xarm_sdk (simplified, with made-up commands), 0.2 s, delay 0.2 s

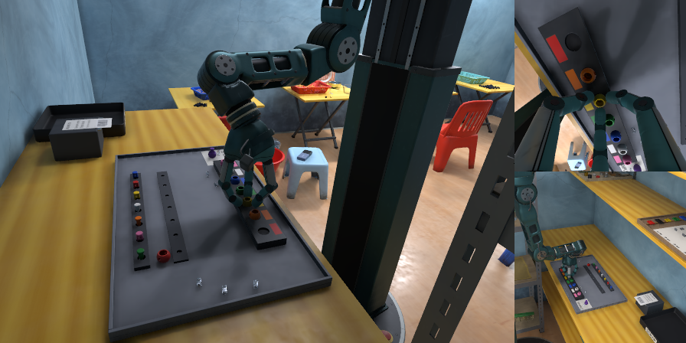R 367 54 39, 0 0 -100, 44 -90 0, 23, tips 0 -20 152, 16 9 152, -17 10 152. Base. Camera 671 536 394, -50 -74 -46, -84 54 5
arm.set_servo_cartesian([366.9, 53.5, 39.4, -180.0, 0.0, 25.8])
arm.set_gripper_position(130)
arm.move_thumb(0.0, -20.1, 152.4)
arm.move_index(16.4, 9.4, 152.3)
arm.move_middle(-17.1, 9.9, 152.4)
base.move(0.0, 0.0, 0.0)

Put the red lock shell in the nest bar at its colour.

arm.set_servo_cartesian([367.2, 53.9, 45.3, -180.0, 0.0, 25.5])
arm.set_gripper_position(146)
arm.move_thumb(0.0, -21.1, 152.4)
arm.move_index(17.7, 10.1, 152.2)
arm.move_middle(-17.6, 10.6, 152.3)
base.move(-0.1, 0.0, 0.0)
